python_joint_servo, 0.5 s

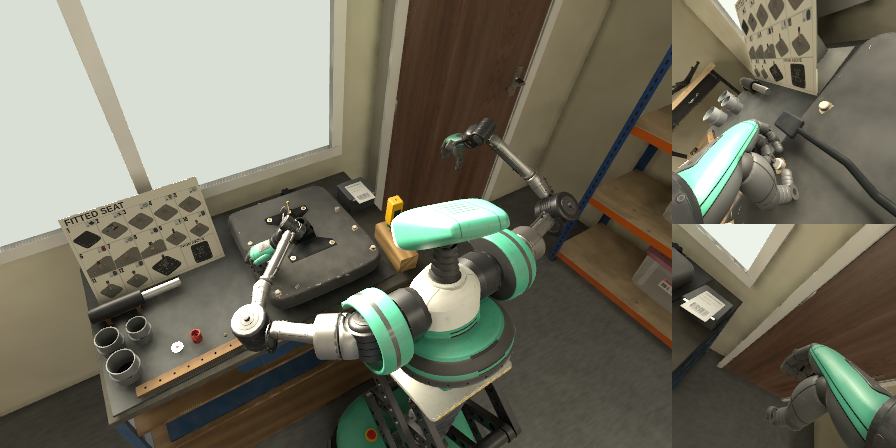R joints 91 84 -43 112 -106 92 -152, 497 -418 1052, 2 -14 -99, 99 -13 4, 55, tips 15 12 125, 21 82 126, 4 82 126, -13 83 122, -28 85 109. L joints 82 51 -68 105 41 -111 108, 568 292 835, 3 -1 -100, -39 -92 -1, 14, tips 17 -26 106, 17 -67 108, 6 -44 74, -10 -40 66, -22 -39 59. Torso joints 151. Base. Camera -296 558 1914, 60 -38 -71, -52 -85 2
right.servo_j([1.594, 1.467, -0.756, 1.957, -1.852, 1.606, -2.660])
right.gripper.move(0.055)
right.move_thumb(0.015, 0.012, 0.125)
right.move_index(0.021, 0.082, 0.126)
right.move_middle(0.004, 0.082, 0.126)
right.move_ring(-0.013, 0.083, 0.122)
right.move_little(-0.028, 0.085, 0.109)
left.servo_j([1.437, 0.898, -1.183, 1.825, 0.724, -1.931, 1.883])
left.gripper.move(0.014)
left.move_thumb(0.017, -0.026, 0.106)
left.move_index(0.017, -0.067, 0.108)
left.move_middle(0.006, -0.044, 0.074)
left.move_ring(-0.010, -0.040, 0.066)
left.move_little(-0.022, -0.039, 0.059)
torso.move(0.151)
base.move(0.000, 0.000, 0.000)

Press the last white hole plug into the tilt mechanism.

right.gripper.move(0.056)
right.move_ring(-0.012, 0.083, 0.122)
left.servo_j([1.463, 0.909, -1.177, 1.842, 0.728, -1.977, 1.844])
left.gripper.move(0.011)
left.move_thumb(0.017, -0.029, 0.107)
left.move_index(0.017, -0.066, 0.108)
left.move_ring(-0.010, -0.041, 0.066)
